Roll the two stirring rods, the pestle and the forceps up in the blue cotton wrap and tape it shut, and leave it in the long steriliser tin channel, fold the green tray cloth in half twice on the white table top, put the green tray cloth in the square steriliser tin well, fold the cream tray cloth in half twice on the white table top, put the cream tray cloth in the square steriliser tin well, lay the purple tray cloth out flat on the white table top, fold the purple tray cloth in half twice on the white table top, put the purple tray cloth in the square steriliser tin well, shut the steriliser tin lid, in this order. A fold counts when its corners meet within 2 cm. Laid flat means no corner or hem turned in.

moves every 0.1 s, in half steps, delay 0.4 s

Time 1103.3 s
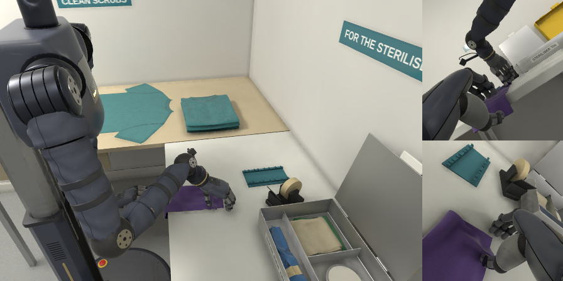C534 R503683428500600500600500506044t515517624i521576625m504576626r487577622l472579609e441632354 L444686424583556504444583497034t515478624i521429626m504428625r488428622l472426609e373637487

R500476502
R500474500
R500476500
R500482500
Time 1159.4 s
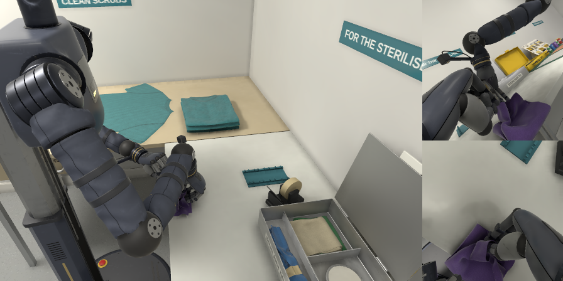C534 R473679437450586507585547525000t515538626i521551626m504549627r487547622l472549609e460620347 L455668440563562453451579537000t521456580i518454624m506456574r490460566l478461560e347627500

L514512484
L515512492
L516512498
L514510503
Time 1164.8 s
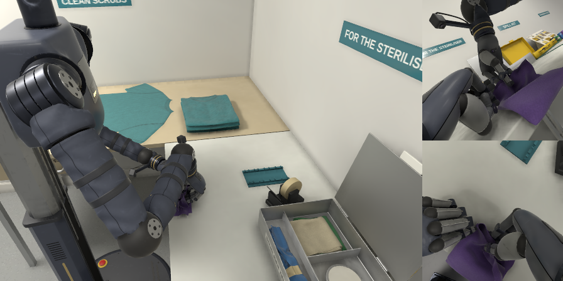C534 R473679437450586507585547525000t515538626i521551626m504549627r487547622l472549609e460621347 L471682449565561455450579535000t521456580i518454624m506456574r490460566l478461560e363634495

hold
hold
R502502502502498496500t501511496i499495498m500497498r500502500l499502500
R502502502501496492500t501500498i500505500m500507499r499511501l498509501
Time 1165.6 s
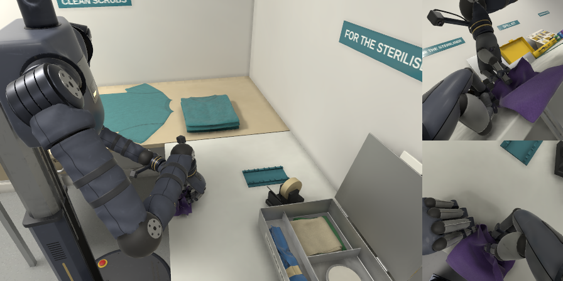C534 R473679437452587507586545526000t515538625i521552626m504550626r487548622l472550609e460621347 L472684448565561455450579535000t521456580i518454624m506456574r490460566l478461560e364634495

R502500502503494490500i500505500l501504500
R504500502503494490500
R504500502503494490500
R504500504503494490500
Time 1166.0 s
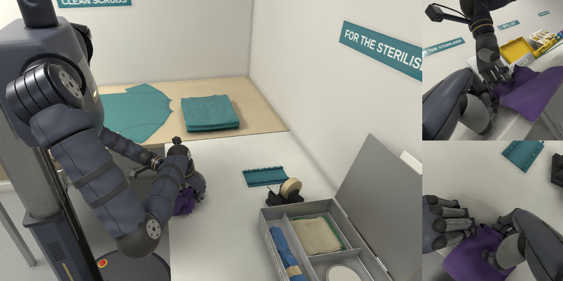C534 R474680437460591507588537530030t515524624i521569625m504569625r487567622l471571609e459621346 L471684448565561455450579535000t521456580i518454624m506456574r490460566l478461560e364634495

R502500504503494490500
R502500502503494490500
R504500502503496488500
R502500502503496488500
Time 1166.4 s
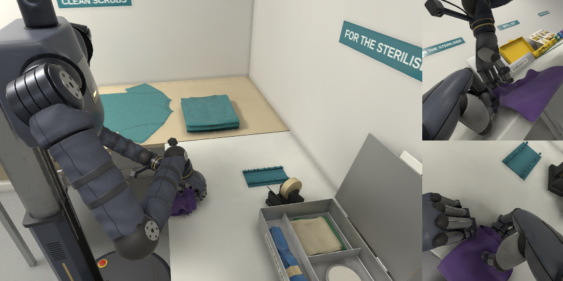C534 R475680438466594507589529535034t515522624i521571625m504571625r488572621l472574610e459621345 L471684448565561455450579535000t521456580i518454624m506456574r490460566l478461560e364634495

R500498502503494490500
R500498502503494490500
R498498502501494490500
R498498502501494490500
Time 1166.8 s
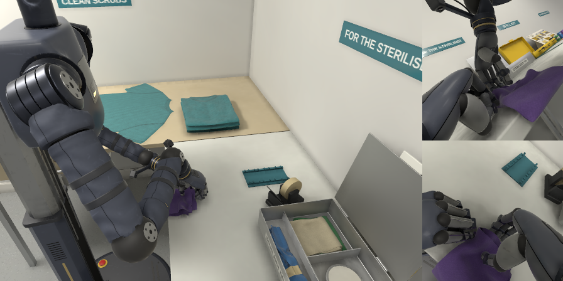C534 R476680438475596508590520539035t515522624i521571625m504571625r488572621l472574610e458621344 L471684448565561455450579535000t521456580i518454624m506456574r490460566l478461560e364634495

R498498502503494490500
R498500500503494490500
hold
hold
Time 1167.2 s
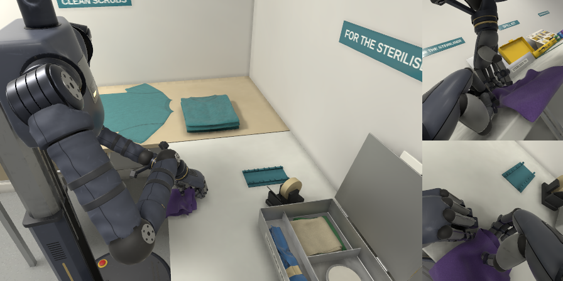C534 R477680439482598508589513544035t515522624i521571625m504571625r488572621l472574610e457621343 L471684448565561455450579535000t521456580i518454624m506456574r490460566l478461560e364634495

hold
hold
hold
R500490500 L500492502
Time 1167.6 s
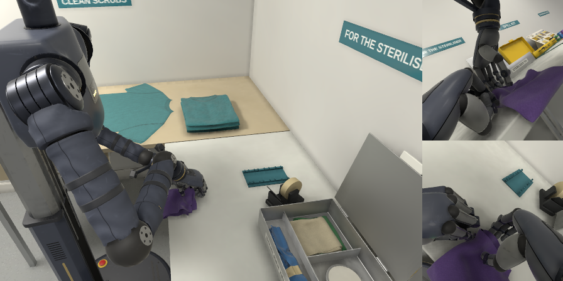C534 R477680439487599509588507547035t515522624i521571625m504571625r488572621l472574610e455621342 L472684448565561455450579535000t521456580i518454624m506456574r490460566l478461560e364634495

R500482500 L498480504
R498476498500500498500e510492495 L497474506
R494474497500502496500 L499472510500500502500
R485474493501504492500 L502472520505502506500
R477476488501506486500 L503474532507502509500
R472478485500508482500 L504478538509502513500
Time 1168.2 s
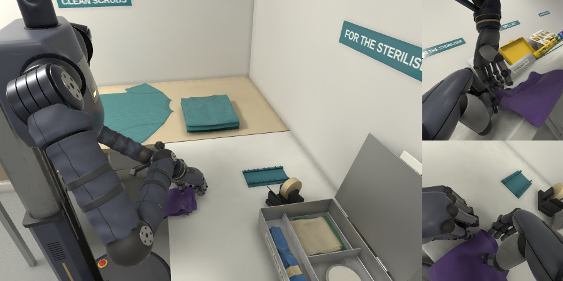C534 R477677439487599509588507547035t515522624i521571625m504571625r488572621l472574610e456621342 L471681449565562455449579535000t521456580i518454624m506456574r490460566l478461560e363634496

R470480485500508480500 L504482538509504513500
R470482485500508480500 L506482538509504513500
R470482483500508480500 L508484537509504513500
R468482483500508480500 L508484537509504513500
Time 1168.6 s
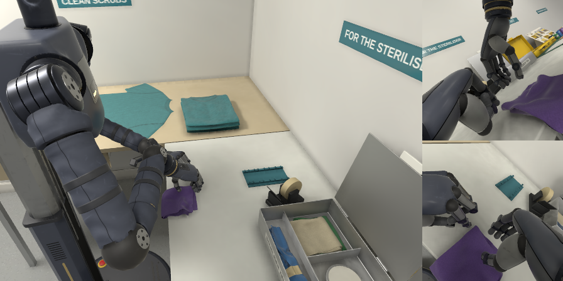C534 R473671437496599510590499543035t515522624i521571625m504571625r488572621l472574610e454621340 L472675454561567457446574539000t521456580i518454624m506456574r490460566l478461560e361632505

R468482485500508480500 L506484538509502513500
R468488485502508480500e470510497 L506486538509504513500
R467494487502508480500e470508497 L508490537509506513500
R465502490504508481500e466508500 L512494539509506511500
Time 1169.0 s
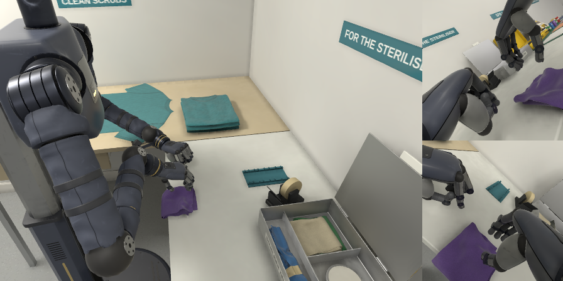C534 R467667433512599509591485538035t515522624i521571625m504571625r488572621l472574610e447623338 L473672463552576460440565546000t521456580i518454624m506456574r490460566l478461560e367625524

R463508492506506481500e466508500 L514498539509506509500
R461510492504506481500 L512502539509506509500
R459510492504506483500 L512502539507506509500
R459512492506506483500 L512500539507506509500
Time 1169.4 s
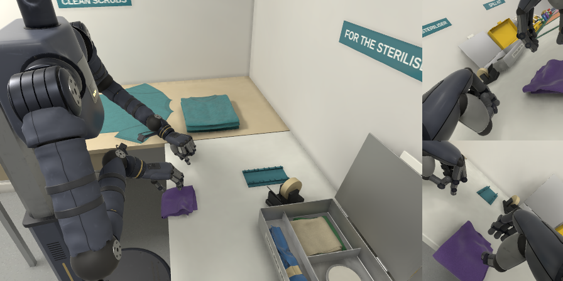C534 R460664430528596510590471532035t515522624i521571625m504571625r488572621l472574610e439625337 L474670471543583465435556552000t521456580i518454624m506456574r490460566l478461560e377614541

R461512492506506481500 L514500539509506509500
R463510494504504481500 L514500539507508509500
R463510494504504483500 L512502537507508509500
R471510495505504487500 L511502529507504507500
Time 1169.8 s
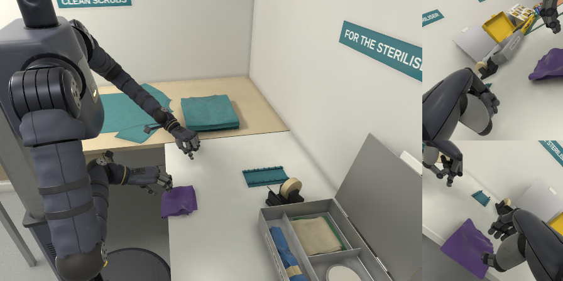C534 R452666429541590512587457526035t515522624i521571625m504571625r488572621l472574610e431627338 L477670480536588468434548558000t521456580i518454624m506456574r490460566l478461560e386605550

R479506496503504492500 L508500521505502506500
R490504497502502496500 L503500512502502504500
R496502498
hold
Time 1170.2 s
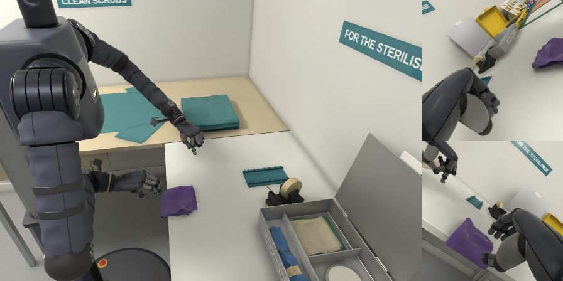C534 R444668428553584514581445521035t515522624i521571625m504571625r488572621l472574610e424629339 L480671488528592472435540564000t521456580i518454624m506456574r490460566l478461560e394596555

hold
R503498494500496500500 L499500486
R508498483500490500500e526486475 L497500472
R513498471500484500500e538474460 L497498456
R516496462500480500500 L500498442
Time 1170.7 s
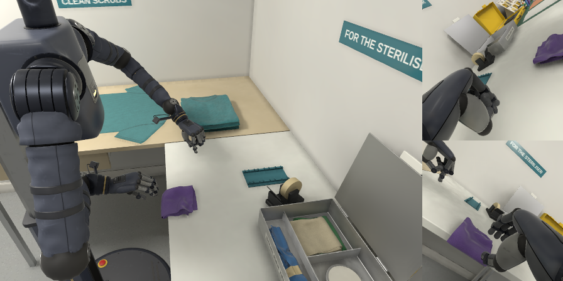C534 R442669427556582514579442520035t515522624i521571625m504571625r488572621l472574610e421630340 L480671491526593473434537565000t521456580i518454624m506456574r490460566l478461560e397593557

R518496458500476500500 L499500430
R520496456500472500500 L496500426
R519494454500472500500 L494498426502500502500e573488482
R519494454500474500500 L494500426e574488478
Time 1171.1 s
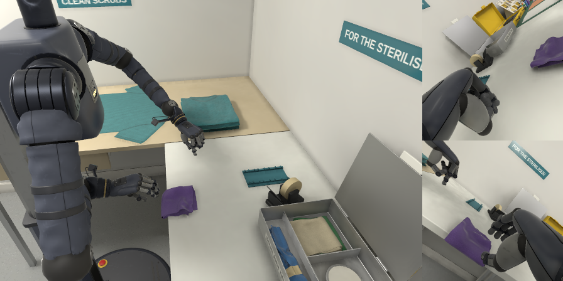C534 R444669424555582518578442525035t515522624i521571625m504571625r488572621l472574610e426626335 L480671485526593473434538565000t521456580i518454624m506456574r490460566l478461560e400593556

R524496455500474500500 L496500426e565500471
R526496457500472500500 L494502426e557508466
R530498461500472500500 L495504428
R537502464502474500500 L497504430
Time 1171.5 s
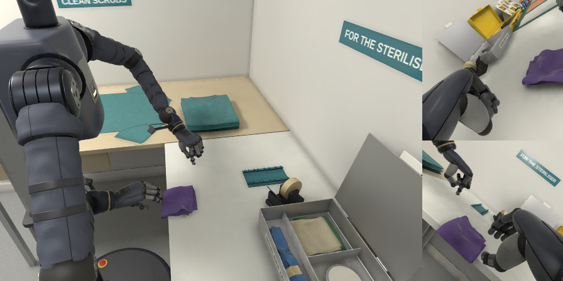C534 R448667415550582528571442540035t515522624i521571625m504571625r488572621l472574610e436614321 L479671469526593474434537566000t521456580i518454624m506456574r490460566l478461560e413592553

R543504467502474500500 L495508432
R547504469500472500500 L495508434
R547504471500472500500 L497508434e539520452
R547504471500474500500 L497508432
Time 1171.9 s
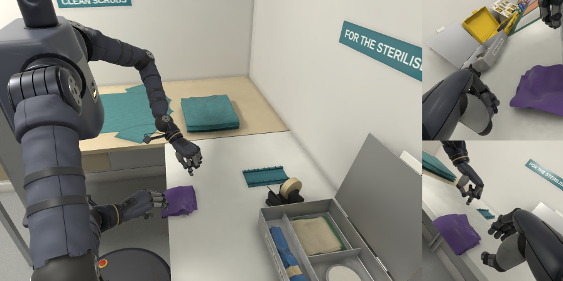C534 R453667405543582538561443554035t515522624i521571625m504571625r488572621l472574610e443599311 L478671453526593474434536566000t521456580i518454624m506456574r490460566l478461560e426593546

R547504471500474500500 L497510432
R547504471500474500500 L497510434
R543504473500476500500 L496508440
R538504476500480502500 L497510448e521516454
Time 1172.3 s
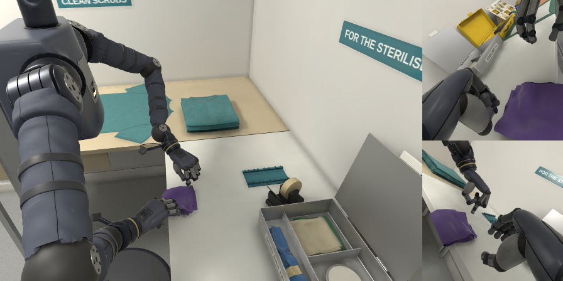C534 R463668399535582546549442565035t515522624i521571625m504571625r488572621l472574610e448586306 L477673438525593474434536566000t521456580i518454624m506456574r490460566l478461560e434598536

R521502486500488502500 L499518468e513514467
R508500495 L499520486e498514482
R500500500500498500500 L498514498e495510494
Le498504498
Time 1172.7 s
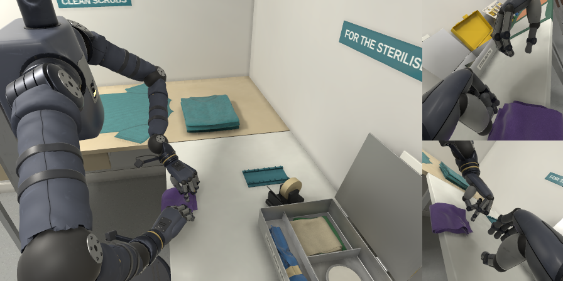C534 R473669393525582552535442574035t515522624i521571625m504571625r488572621l472574610e451579304 L476675424525593474434536566000t521456580i518454624m506456574r490460566l478461560e439604525

hold
hold
L500508500
L500514500498500498500
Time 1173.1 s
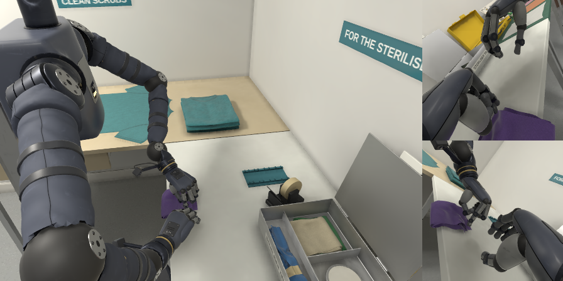C534 R475669390521582553531442576035t515522624i521571625m504571625r488572621l472574610e452578304 L476679419525593474434536566000t521456580i518454624m506456574r490460566l478461560e440606520

R500498502 L498516500496500496500
L498518502498500496500
L498514500
L500512500
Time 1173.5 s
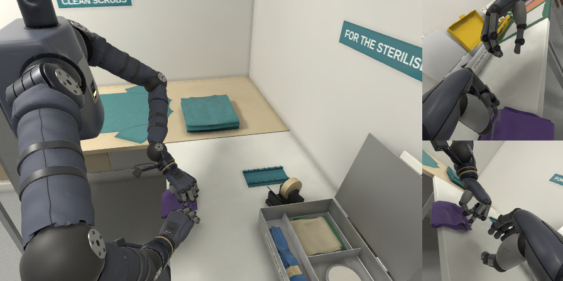C534 R475669391521582553531442576035t515522624i521571625m504571625r488572621l472574610e452578304 L476680419525593474434536566000t521456580i518454624m506456574r490460566l478461560e440607520

L502510500
L500510500
hold
Li500498501
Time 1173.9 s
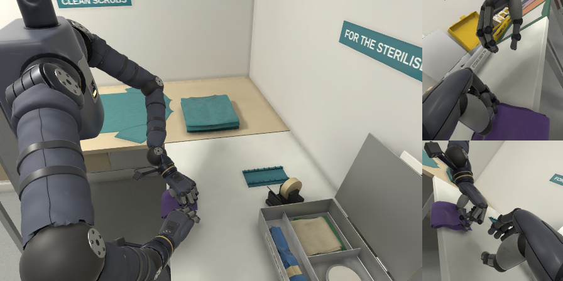C534 R475669391521582553531442576035t515522624i521571625m504571625r488572621l472574610e452578304 L475683419527592472435539565000t521456580i518454624m506456574r490460566l478461560e436611519

hold
Li500498501
Li499498501
hold
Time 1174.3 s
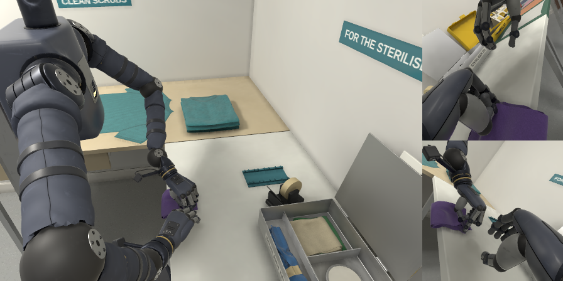C534 R475669391521582553531442576035t515522624i521571625m504571625r488572621l472574610e452578304 L476685419527592472435539565000t521456580i518454624m506456574r490460566l478461560e435612519

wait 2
L504502502
L506502503i499498501
L508502503
L509502505
L511500505
L511502505
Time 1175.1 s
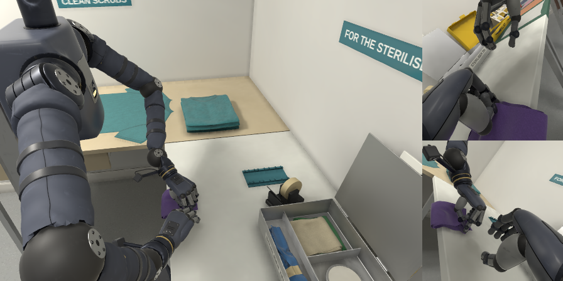C534 R475669391521582553531442576035t515522624i521571625m504571625r488572621l472574610e452578304 L476685419527592472435539565000t521456580i517453624m506456574r490460566l478461560e435612519

L508502503
L508502503
L509502505
L509502505
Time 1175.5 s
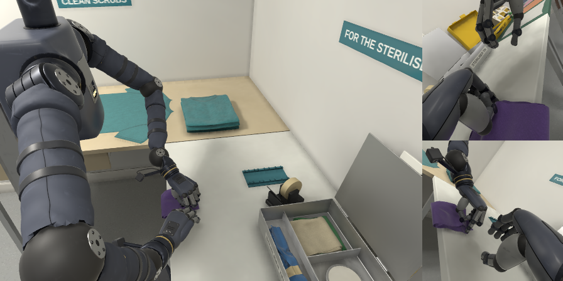C534 R475669391521582553531442576035t515522624i521571625m504571625r488572621l472574610e452578304 L477685420527592472435539565000t521456580i517451625m506456574r490460566l478461560e435611519

L509502505i500501500
L508502503
hold
L502502502
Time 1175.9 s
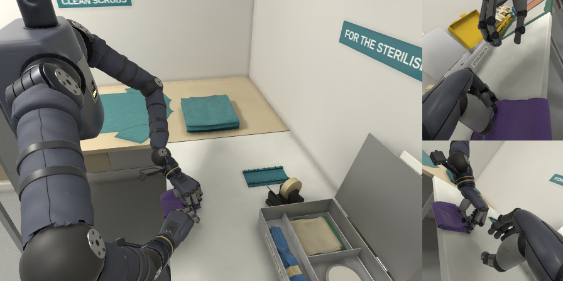C534 R475669391521582553531442576035t515522624i521571625m504571625r488572621l472574610e452578304 L479685421527592472435539565000t521456580i517451625m506456574r490460566l478461560e436611519

hold
hold
Rt500501500
Rt515508500i501511501m500505502r500501500
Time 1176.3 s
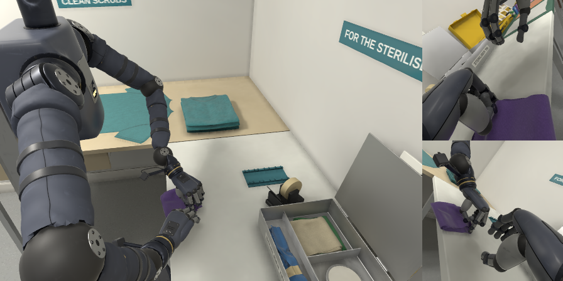C534 R475669391521582553531442576035t515522624i521571625m504571625r488572621l472574610e452578304 L481685421527592472435539565000t521456580i517452625m506456574r490460566l478461560e436611519

Rt539525493i502533497m500523504r499513502l499504499
Rt551545478i504553486m500556496r497539498l495515498
Rt537559462i505557474m501571479r496556488l491533490
Rt503561455i503536478m501555474r496556476l490540481
Rt490540469i502518485
Rt493516486i500503497m500505496r500510492
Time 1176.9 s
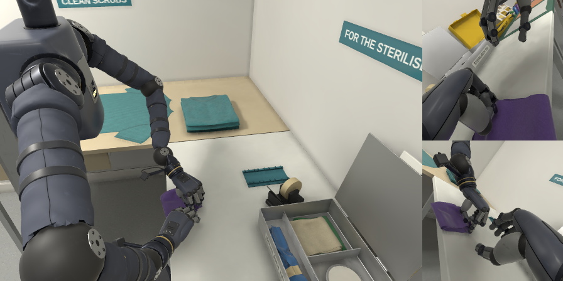C534 R475669391521582553531442576039t542535623i522593625m504585629r487579623l472576609e452578304 L481685421527592472435539565000t521456580i517452625m506456574r490460566l478461560e436611519

Rt498499501i497493507m500491508r500498502l499505495
Rt498485510i491462525m499457521r501477514l500497502
Rt487472514i491429526m500412504r504428511l505459514
Rt475461508i495421515m502408467r507406476l514426497
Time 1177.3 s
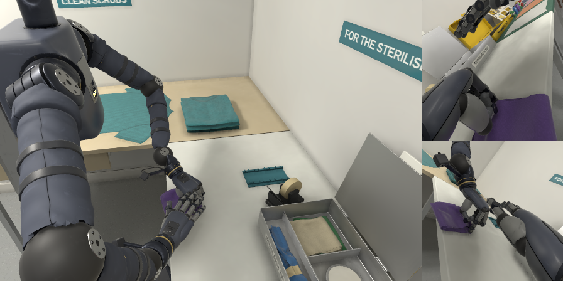C534 R475669391521582553531442576030t561601576i526640601m504650605r482641601l461617592e452578304 L481685421527592472435539565000t521456580i517452625m506456574r490460566l478461560e436611519

Rt466460496i499448502m502440450r506428451l515430470
Rt475470493i500477497m502480462r504471453l506460461
Rt486484495l504489474
Rt495495496i500497499r500500493l504499492
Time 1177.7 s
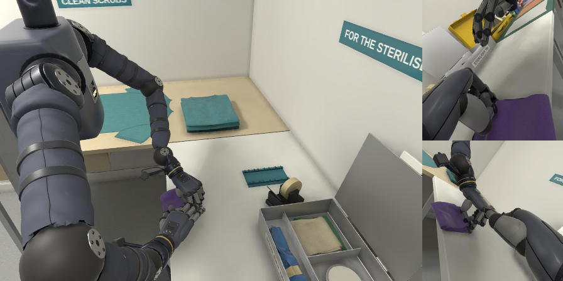C534 R475669391521582553531442576000t553582588i517590628m504582622r485591620l465595602e452578304 L481685421527592472435539565000t521456580i517452625m506456574r490460566l478461560e436611519

R498502502t498498498l502500495
R492504519498504500500t498497498i501495499l501501496 L502502500
R482508536496508500500i500496499 L506502501
R473512551494512503500 L508502501
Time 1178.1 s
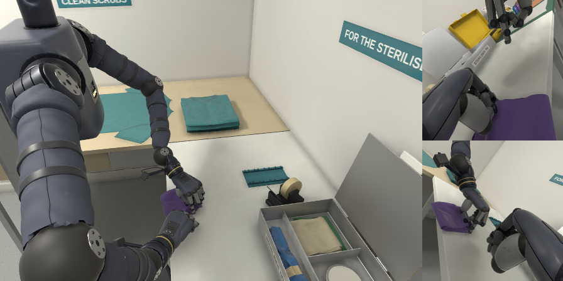C534 R475669391521582553531442576000t523547583i517554626m506544575r490540568l476538564e452578304 L481685421527592472435539565000t521456580i517452625m506456574r490460566l478461560e436611519

R468512560494514503500 L508502501
R466512564494514503500 L508502501
R466514562492512503500e498552524 L508502499
R471512553494510503500e500546524 L508502499
